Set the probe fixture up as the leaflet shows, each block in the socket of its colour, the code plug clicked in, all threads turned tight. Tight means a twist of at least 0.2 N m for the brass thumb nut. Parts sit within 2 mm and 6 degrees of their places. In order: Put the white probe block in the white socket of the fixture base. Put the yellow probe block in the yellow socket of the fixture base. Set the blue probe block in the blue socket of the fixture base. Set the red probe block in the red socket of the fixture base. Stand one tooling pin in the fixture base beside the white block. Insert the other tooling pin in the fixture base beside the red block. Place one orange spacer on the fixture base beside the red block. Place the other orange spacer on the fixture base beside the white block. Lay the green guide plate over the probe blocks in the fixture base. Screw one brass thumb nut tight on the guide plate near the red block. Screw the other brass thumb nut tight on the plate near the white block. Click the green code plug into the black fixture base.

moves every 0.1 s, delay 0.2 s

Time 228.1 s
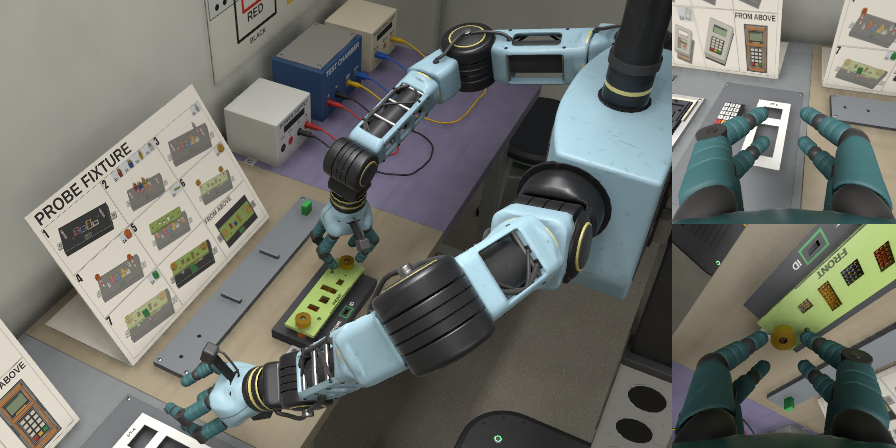C541 R507752515494599513409500458032t519476631i519524631m481524631r481476631e563681561 L451741427423558528534500594032t519524631i519476631m481476631r481524631e526646383

R497499491500424500500e502498506
R498499491500424500500e503498507
R501499491500423501500e502499506
R503500491500423501500e502499505
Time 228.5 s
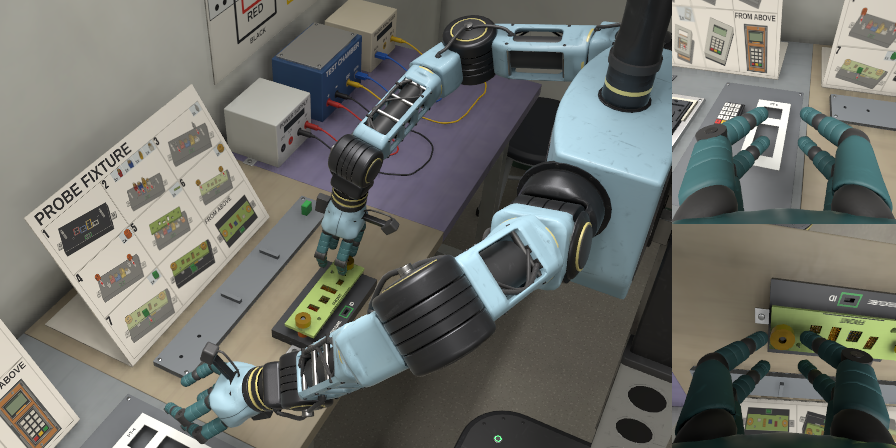C541 R504752512487599504472500404032t519476631i519524631m481524631r481476631e563680564 L451741427423558528534500594032t519524631i519476631m481476631r481524631e526646383

R505499491500424501500
R507499492500424500500
R508499493500424500500
R510500495500424500500
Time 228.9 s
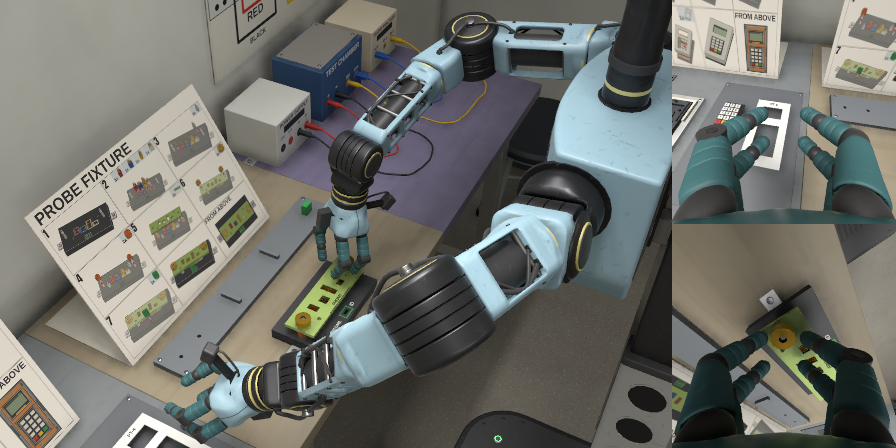C541 R505752509488599493554500416032t519476631i519524631m481524631r481476631e564679566 L451741427423558528534500594032t519524631i519476631m481476631r481524631e526646383

R511500497500424500500e498502495
R511499498500424500500e498499494
R510499500499436500500
R507499500499459500500
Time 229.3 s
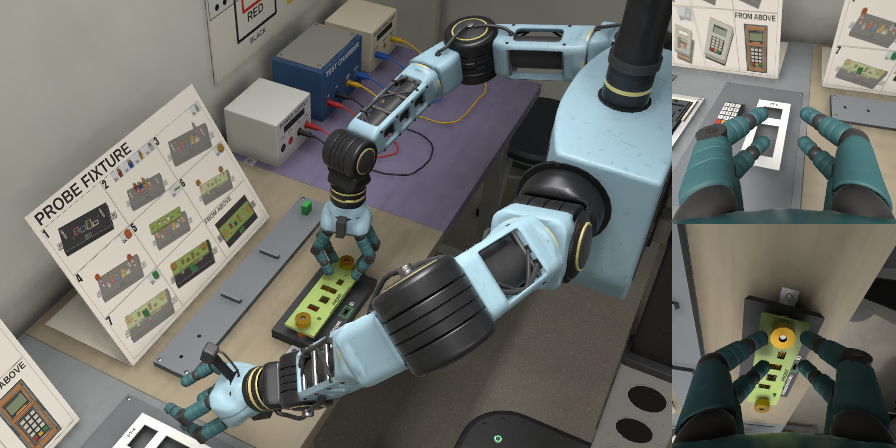C541 R508752507498599487599500485032t519476631i519524631m481524631r481476631e564681565 L451741427423558528534500594032t519524631i519476631m481476631r481524631e526646383

hold
hold
hold
R501499501500499501500
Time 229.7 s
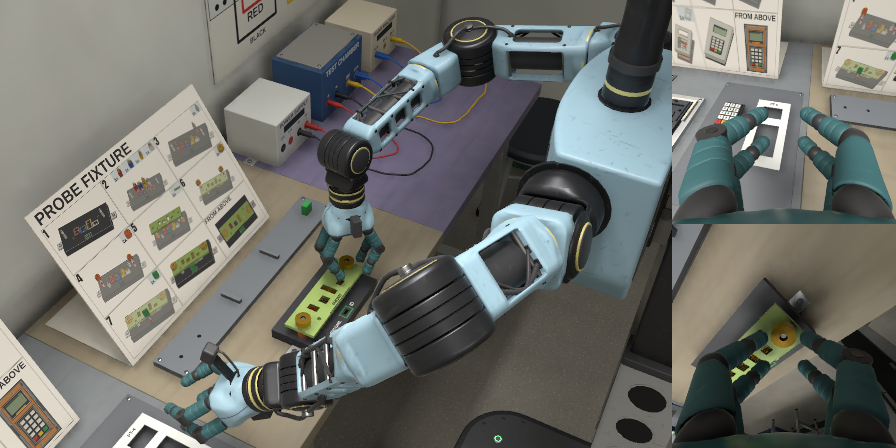C541 R510752507505599487595500531032t519476631i519524631m481524631r481476631e564681564 L451741427423558528534500594032t519524631i519476631m481476631r481524631e526646383

hold
hold
R501500500t500505501i500494500m500495500r500505500
R501501500t500509501i500490500
R501502500t500504500i500495500m500495500r500505500
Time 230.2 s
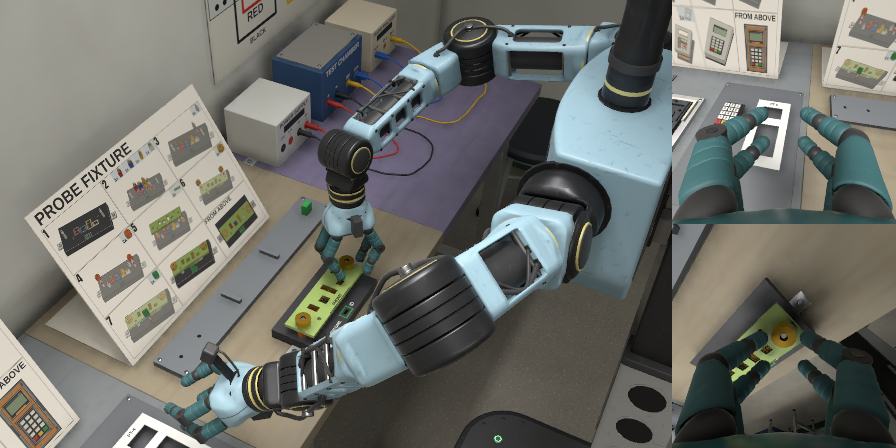C541 R510752507504599487595500532032t519476631i519524631m481524631r481476631e564680564 L451741427423558528534500594032t519524631i519476631m481476631r481524631e526646383

R501502500t500506500m500495500r500505500
Rt500500499i500500499m500495500r500505500
R501501500500504500500t500507498i500490497m500492497r500508497
R498501500500524500500t500517493i500473488m500477489r500522489
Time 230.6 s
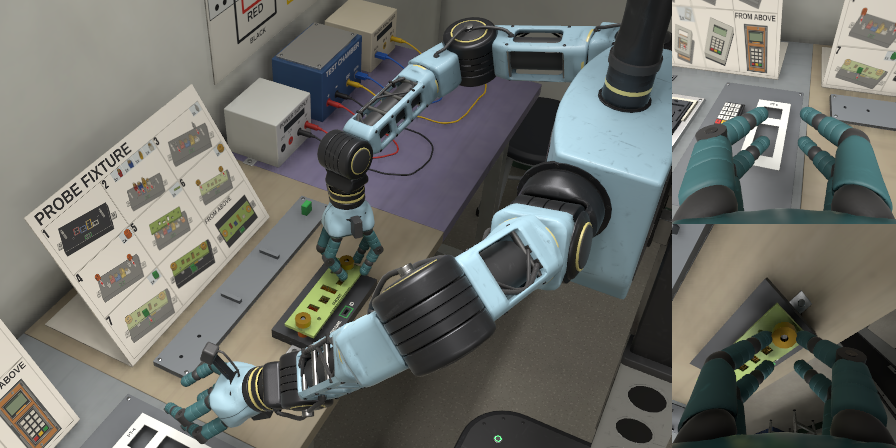C541 R510752507504599487595500531023t519481631i519520632m481518631r481481631e564681564 L451741427423558528534500594032t519524631i519476631m481476631r481524631e526646383

R495500500500546500500t500526487i500461478m500467479r500533479
R493500501500564500500t500527486i500460475m500470480r500530480e501499503
R492500503500572500500i500461477m500477485r500523485e501497503
R493500505499575500500t500525488i500463479m500478486r500522487e500497502
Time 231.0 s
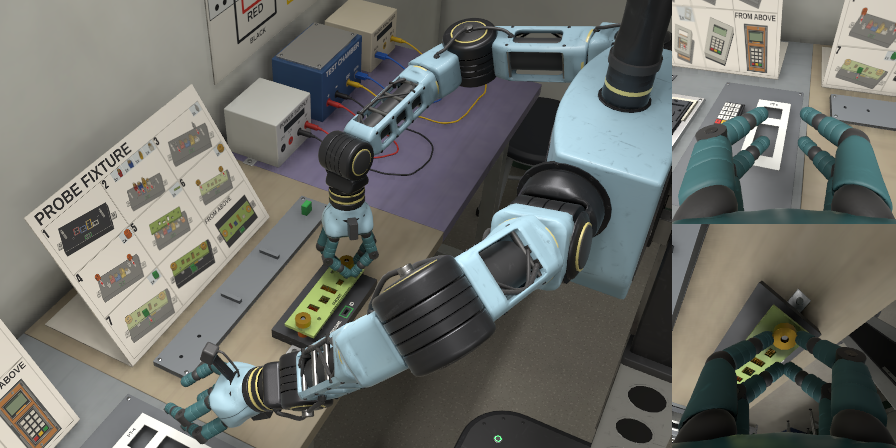C541 R509753507501599486599500511019t519483631i519518631m481505626r481494626e564681564 L451741427423558528534500594032t519524631i519476631m481476631r481524631e526646383

R494500506499576500500t500524488i500464479m500479486r500521487e500498501
R495500508499576500500t500524489i500464480m500480487r500520488e499497499
R497500509500576500500t500523489i500465481m500480488r500519488
R499500509500576500500i500466482m500481489r500519489
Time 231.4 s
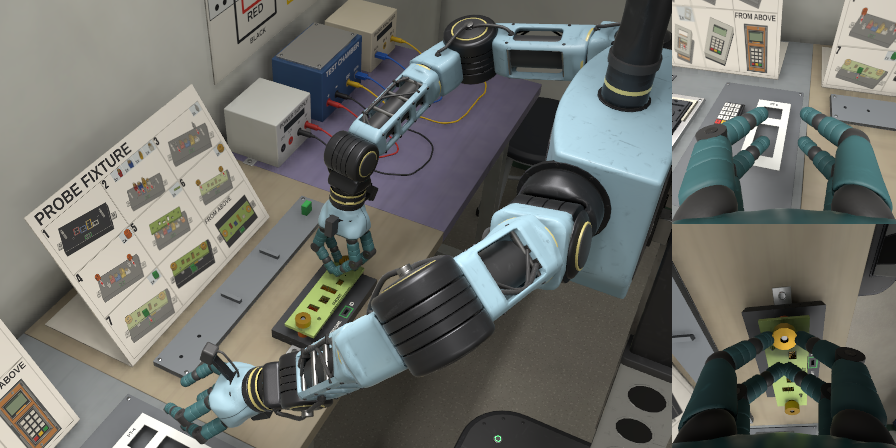C541 R505753508491599490576500435018t519483630i519518631m481505626r481495626e564680566 L451741427423558528534500594032t519524631i519476631m481476631r481524631e526646383

R501500509500576500500t500522490i500467482m500482489r500518489
R503500509500577501500e496501491
R505500509500577501500i500467483r500517490
R507499508500577501500i500468483
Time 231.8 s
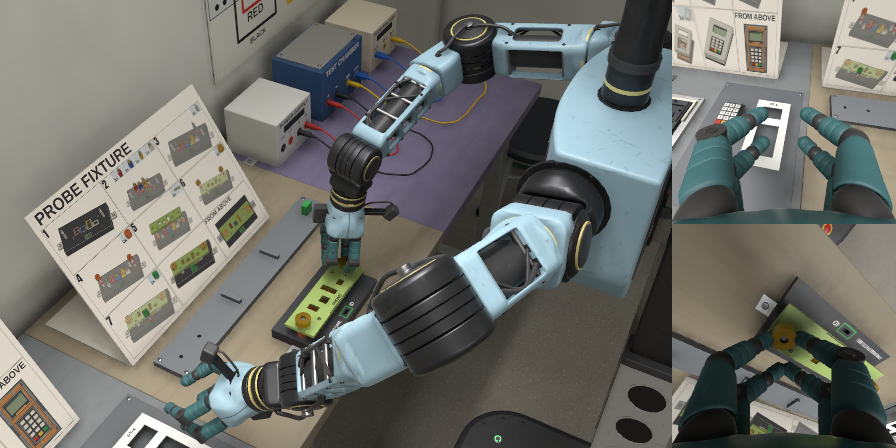C541 R504753511487599500502500400018t518483630i519518631m481505627r481495626e564680565 L451741427423558528534500594032t519524631i519476631m481476631r481524631e526646383

R509500506500576500500
R510500504500576500500e497505490
R511500503500576500500
R511499500500576500500
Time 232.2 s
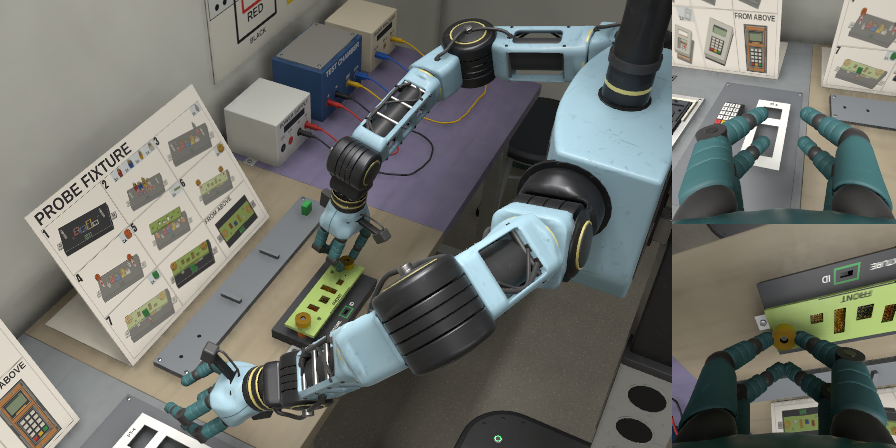C541 R506753515492599511419500442019t518483630i519518631m481505627r481495626e563682562 L451741428423558528534500594032t519524631i519476631m481476631r481524631e526646383

R511500498500577500500
R511500496500577500500t501521490i499468483m500483489e500509493
R510500495500577500500e500508494
R508500493500576500500
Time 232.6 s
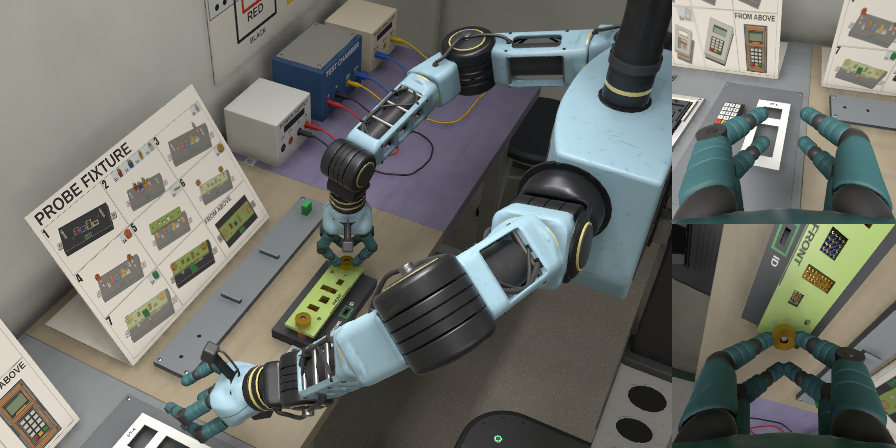C541 R509753516503599513403500523019t518483630i519518631m481505627r481495626e563684560 L451741427423558527534500594032t519524631i519476631m481476631r481524631e526646383

R507500491500576500500
R505500490500576500500
R503500490500576500500t500522490i499467482m500482489e503510501
R501499489499576500500e504509504
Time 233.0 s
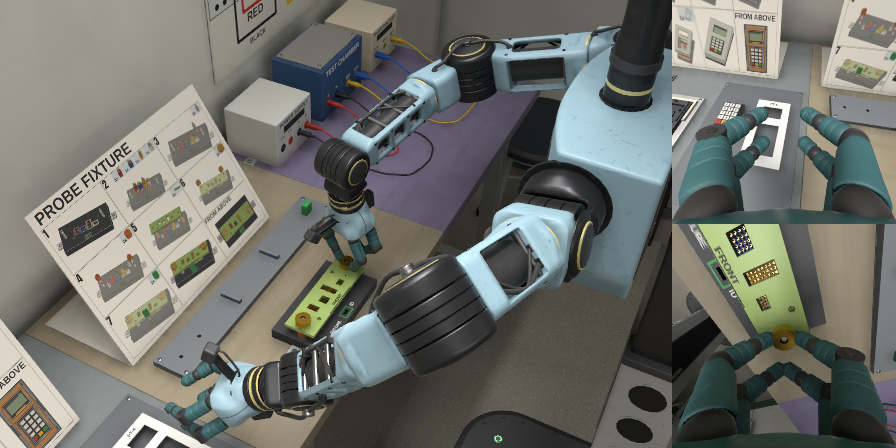C541 R512753514511599508444500583019t518483630i519518631m481505627r481495626e563686559 L451741427423558528534500594032t519524631i519476631m481476631r481524631e526646383

R499499490499573500500e504508505
R499499493499553500500
Ri499467482
R500499498500512500500i499467482
